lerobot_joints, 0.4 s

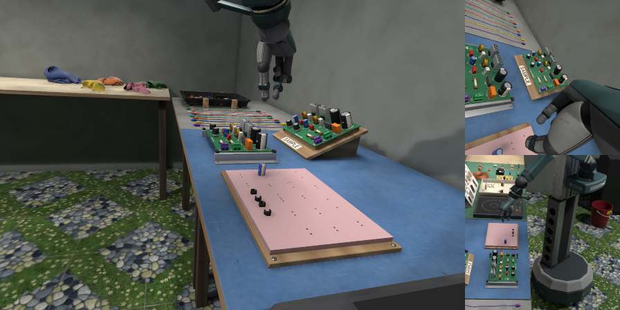R joints 97 53 74 15 2, -12 -713 993, 2 -2 -100, -15 -99 2, 12, tips 15 28 125, 15 66 126, 7 44 74. Torso joints 725. Base. Camera -222 -207 1044, 47 -82 -33, -85 -52 8
{"j1.pos": 97.1, "j2.pos": 52.8, "j3.pos": 74.5, "j4.pos": 14.5, "j5.pos": 2.1, "grip.pos": 12, "thumb_x.pos": 14.9, "thumb_y.pos": 27.9, "thumb_z.pos": 124.6, "index_x.pos": 15.0, "index_y.pos": 65.9, "index_z.pos": 125.7, "middle_x.pos": 6.7, "middle_y.pos": 43.8, "middle_z.pos": 73.5, "t1.pos": 724.6, "forward.pos": 0.0, "left.pos": 0.0, "turn_left.pos": 0.0}

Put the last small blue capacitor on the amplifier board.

{"j1.pos": 97.2, "j2.pos": 56.8, "j3.pos": 74.0, "j4.pos": 11.1, "j5.pos": 2.0, "grip.pos": 13, "thumb_x.pos": 14.8, "thumb_y.pos": 27.8, "thumb_z.pos": 124.6, "index_x.pos": 14.9, "index_y.pos": 65.7, "index_z.pos": 125.7, "middle_x.pos": 6.6, "middle_y.pos": 43.9, "middle_z.pos": 73.7, "t1.pos": 724.6, "forward.pos": -0.1, "left.pos": 0.0, "turn_left.pos": 0.0}
